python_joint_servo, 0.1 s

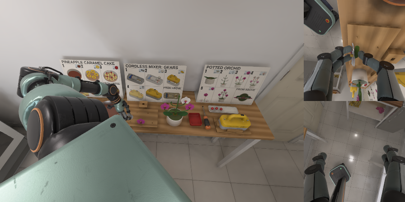R joints 43 92 120 -93 116 -42, 380 -494 640, 35 -30 -89, -45 -89 12, 126, tips 0 -75 146, 12 74 147, -12 74 147. L joints -41 72 84 105 -40 -161, 302 536 93, 21 -28 -94, 68 73 -6, 12, tips 0 16 144, 12 -13 146, -12 -14 146. Torso joints 925. Base. Head 50 50. Camera 101 60 833, 41 49 -77, 77 -64 0
right.servo_j([0.757, 1.611, 2.100, -1.626, 2.022, -0.738])
right.gripper.move(0.126)
right.move_thumb(0.000, -0.075, 0.146)
right.move_index(0.012, 0.074, 0.147)
right.move_middle(-0.012, 0.074, 0.147)
left.servo_j([-0.715, 1.258, 1.470, 1.834, -0.702, -2.803])
left.gripper.move(0.012)
left.move_thumb(0.000, 0.016, 0.144)
left.move_index(0.012, -0.013, 0.146)
left.move_middle(-0.012, -0.014, 0.146)
torso.move(0.925)
base.move(0.000, 0.000, 0.000)
head.move(0.877, 0.872)

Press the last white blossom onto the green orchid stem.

left.servo_j([-0.716, 1.259, 1.470, 1.835, -0.702, -2.804])
left.gripper.move(0.000)
left.move_thumb(0.000, -0.014, 0.126)
left.move_index(0.012, 0.011, 0.133)
left.move_middle(-0.012, 0.013, 0.133)
head.move(0.875, 0.871)
